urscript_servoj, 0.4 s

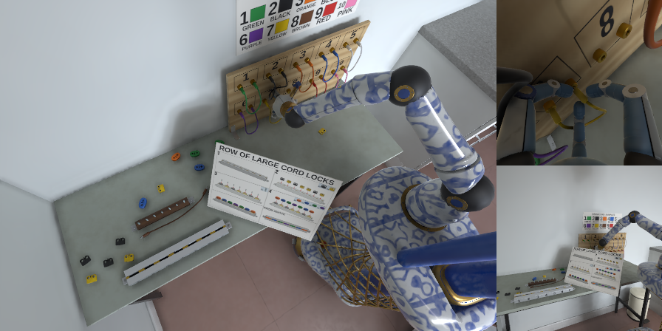R joints -25 56 22 91 -104 49 -82, 643 292 139, 76 -14 -63, -63 -41 -66, 23, tips 0 -19 133, 17 10 133, -17 10 133. Torso joints 588. Base. Camera 32 657 1016, 38 -16 -91, -30 -95 4
servoj([-0.4311, 0.9700, 0.3766, 1.5900, -1.8072, 0.8587, -1.4369])
rq_move(214)
set_thumb([0.000, -0.019, 0.133])
set_index([0.017, 0.010, 0.133])
set_middle([-0.017, 0.010, 0.133])
set_torso([0.588])
set_base([0.000, 0.000, 0.0000])

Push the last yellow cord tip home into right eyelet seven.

servoj([-0.4504, 1.0037, 0.3135, 1.7617, -2.2980, 1.0022, -0.9752])
rq_move(213)
set_base([0.000, 0.000, -0.0001])
